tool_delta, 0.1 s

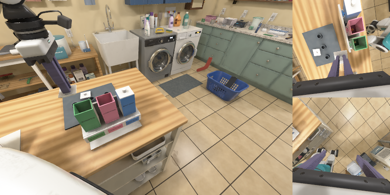R 348 145 84, 0 100 0, 92 0 -39, 128. L -287 250 319, 0 100 0, 38 0 -93, 14. Head 23 43. Camera 468, 0 68 73, 100 0 0

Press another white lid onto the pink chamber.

R500500500500500500500 L538525480500501496493 E500500
